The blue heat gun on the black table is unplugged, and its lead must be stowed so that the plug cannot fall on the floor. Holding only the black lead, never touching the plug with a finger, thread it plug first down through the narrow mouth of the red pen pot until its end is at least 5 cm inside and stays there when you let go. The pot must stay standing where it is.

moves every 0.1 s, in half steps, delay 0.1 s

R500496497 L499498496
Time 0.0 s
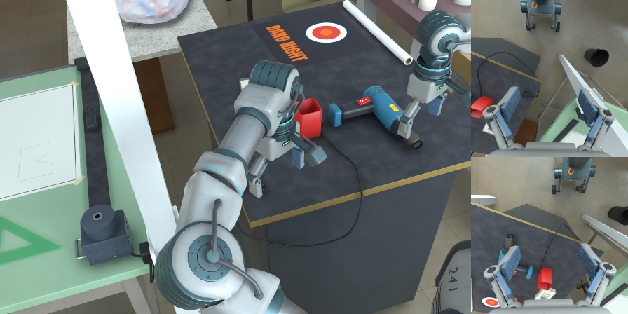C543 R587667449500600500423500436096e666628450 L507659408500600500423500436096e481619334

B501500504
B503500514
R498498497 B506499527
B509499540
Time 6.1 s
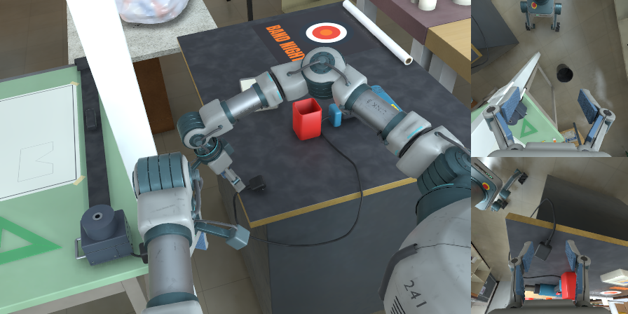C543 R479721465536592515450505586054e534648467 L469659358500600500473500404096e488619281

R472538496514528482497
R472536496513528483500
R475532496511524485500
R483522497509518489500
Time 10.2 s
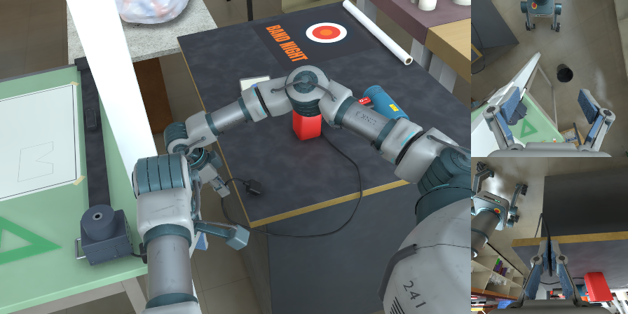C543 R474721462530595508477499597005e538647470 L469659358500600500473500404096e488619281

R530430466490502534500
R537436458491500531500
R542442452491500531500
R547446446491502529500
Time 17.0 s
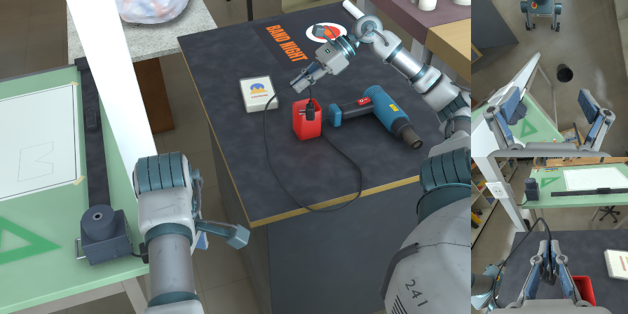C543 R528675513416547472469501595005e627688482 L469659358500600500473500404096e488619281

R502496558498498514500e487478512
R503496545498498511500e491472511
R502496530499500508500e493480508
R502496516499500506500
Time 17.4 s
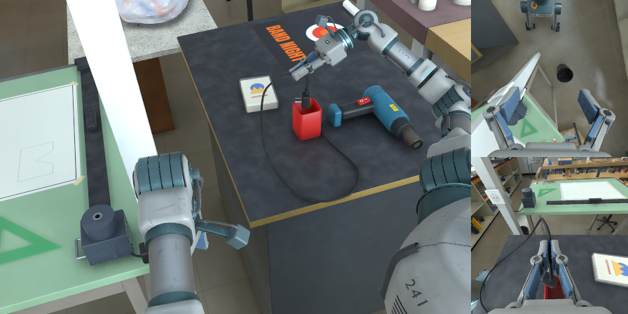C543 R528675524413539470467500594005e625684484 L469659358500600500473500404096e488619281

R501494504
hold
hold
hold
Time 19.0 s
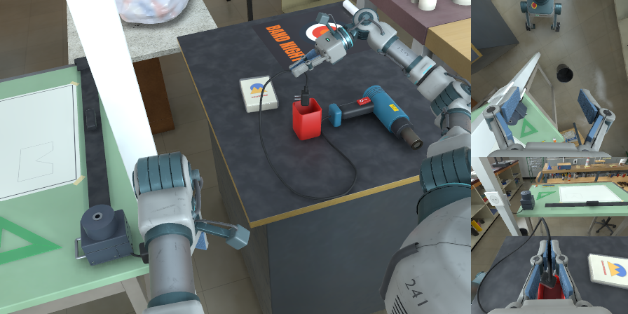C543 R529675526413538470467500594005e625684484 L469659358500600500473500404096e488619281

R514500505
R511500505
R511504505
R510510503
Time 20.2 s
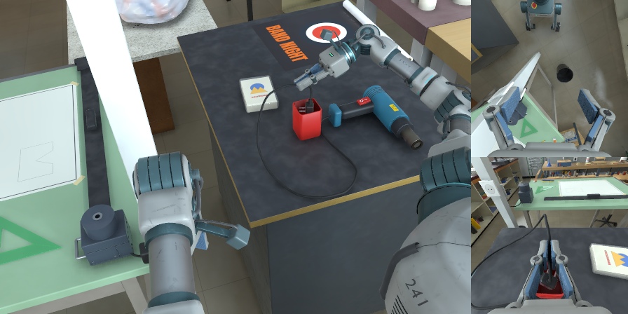C543 R532693529412538470467500595005e627689482 L469659358500600500473500404096e488619281

R502548496
R504540495
R502526496
R502514496
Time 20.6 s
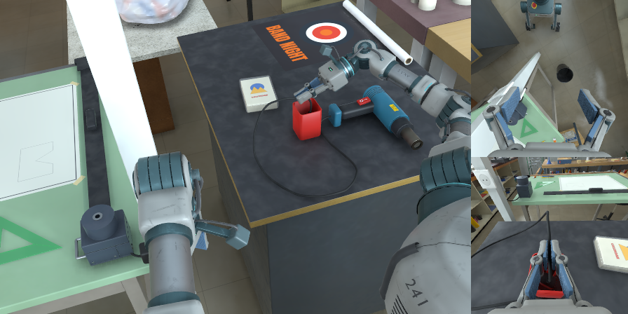C543 R532702528412538470467500595005e628692480 L469659358500600500473500404096e488619281

R502504496
hold
hold
R503496498500500500523
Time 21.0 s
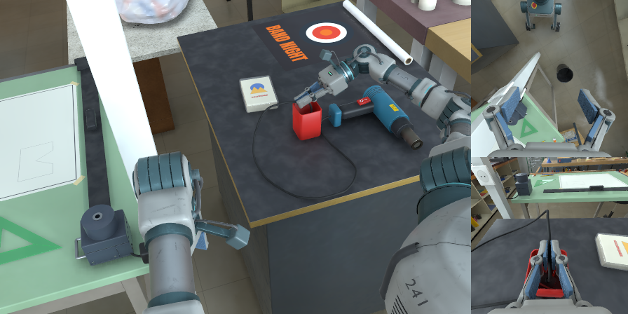C543 R532704528412538470468500595005e628692480 L469659358500600500473500404096e488619281

hold
hold
R500494497
R502494496500500500504
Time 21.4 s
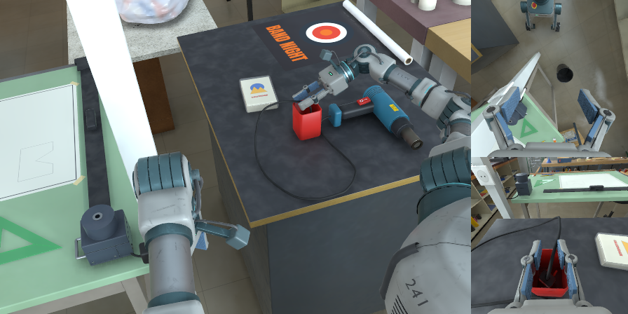C543 R532704529412538470468500595028e628692480 L469659358500600500473500404096e488619281

R509492499e494504502
R518488501500500500511
R533478508
R549468513501500502525
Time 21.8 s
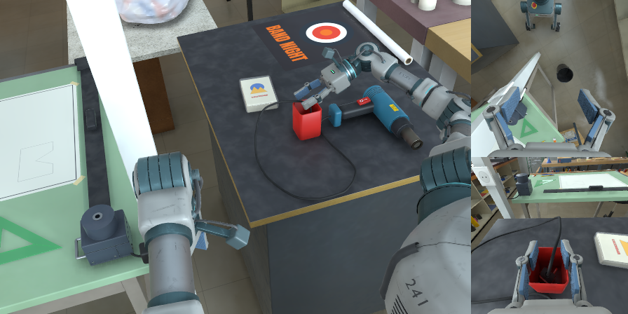C543 R536702530412538470468500595043e629692480 L469659358500600500473500404096e488619281

R560454518
R567444520500498500537e502486503
R569436519e498482507
R566438519500500500523e499478508
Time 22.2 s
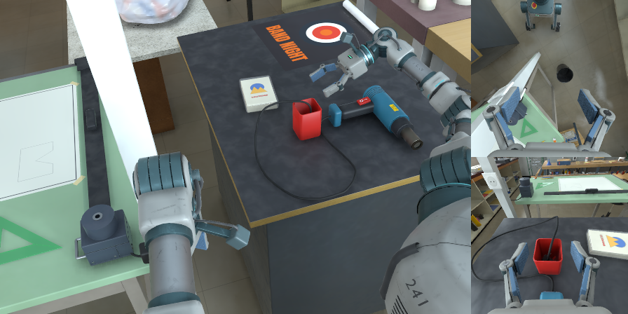C543 R550691535412537470467500594088e630690480 L469659358500600500473500404096e488620281

R549452513e496482508
R532468506
R516482501
hold
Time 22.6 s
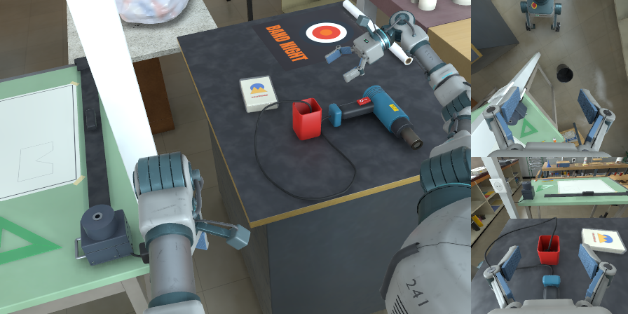C543 R557684537412537470468500595096e630688481 L469659358500600500473500404096e488620281

hold
hold
hold
hold
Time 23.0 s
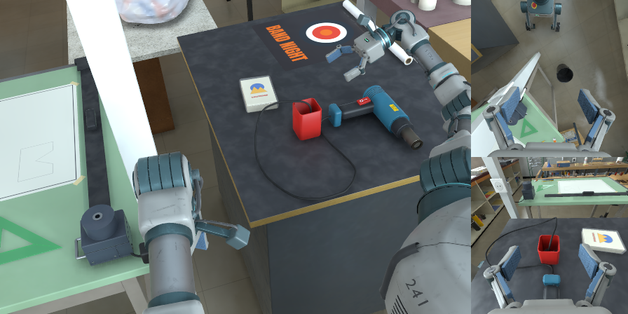C543 R557684537412537470467500595096e630688481 L469659358500600500473500404096e488620281

hold
hold
hold
hold
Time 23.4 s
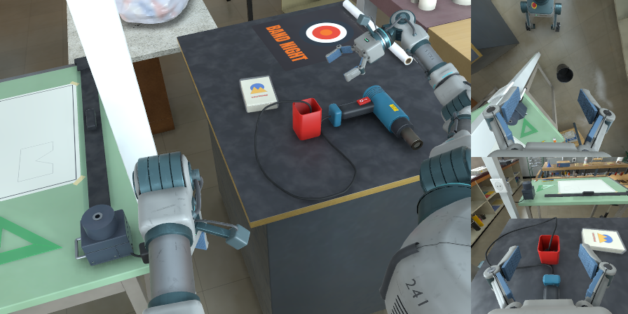C543 R557684537412537470467500595096e630688481 L469659358500600500473500404096e488620281

done
